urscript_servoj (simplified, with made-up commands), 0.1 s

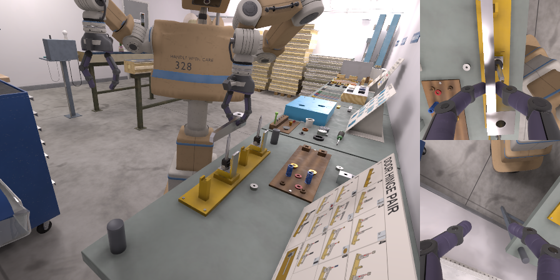R joints 142 36 -124 111 -75 37 74, 358 -292 1146, 0 0 -100, 12 99 0, 50, tips 0 -33 146, 0 33 147. L joints 122 13 -114 99 -69 28 -128, 386 142 1069, 0 0 -100, -55 -83 0, 6, tips 0 12 145, 0 -10 146. Torso joints 563. Base. Camera 1070 51 1311, -91 2 -42, -2 100 8
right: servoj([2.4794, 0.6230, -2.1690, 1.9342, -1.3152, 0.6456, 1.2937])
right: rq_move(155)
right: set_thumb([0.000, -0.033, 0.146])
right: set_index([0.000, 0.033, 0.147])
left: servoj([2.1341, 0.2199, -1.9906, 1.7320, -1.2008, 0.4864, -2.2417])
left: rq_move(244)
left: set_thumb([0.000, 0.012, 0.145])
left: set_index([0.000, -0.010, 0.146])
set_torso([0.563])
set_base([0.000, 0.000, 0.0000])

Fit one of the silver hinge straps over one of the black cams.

right: servoj([2.4803, 0.6246, -2.1685, 1.9366, -1.3151, 0.6449, 1.2949])
right: rq_move(154)
right: set_thumb([0.000, -0.034, 0.146])
left: servoj([2.1352, 0.2107, -1.9907, 1.7156, -1.2021, 0.4940, -2.2479])
left: rq_move(255)
left: set_thumb([0.000, -0.009, 0.134])
left: set_index([0.000, 0.023, 0.126])
set_base([0.000, 0.000, 0.0001])
